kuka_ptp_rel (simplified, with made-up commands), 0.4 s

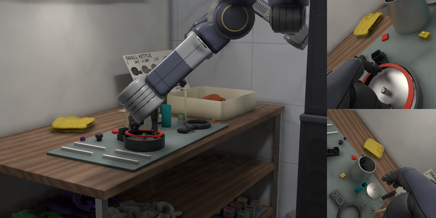R joints 76 78 -58 110 85 -87 6, 440 -299 331, 0 0 -100, 92 39 0, 96, tips 15 -12 123, 21 106 124, 4 106 125, -13 107 122, -28 104 102. L joints 37 48 -99 101 15 -68 64, 470 32 63, 3 -6 -100, -98 17 -4, 80, tips 17 -10 128, 23 -105 125, 7 -105 126, -10 -41 66, -21 -39 60. Torso joints 673. Base. Camera -445 1311 456, 54 -82 -20, -83 -55 -1

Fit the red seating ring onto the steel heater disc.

R: PTP_REL {A1 -0.02, A2 -0.02, A3 -0.04, A4 -0.10, A5 -0.02, A6 0.03, A7 -0.08}
L: PTP_REL {A1 4.44, A2 -2.18, A3 -2.09, A4 -0.43, A5 -0.71, A6 5.96, A7 -0.19}
L: GRIP(96.0)
L: SET_middle({middle_x -1.1, middle_y -0.3, middle_z -0.2})
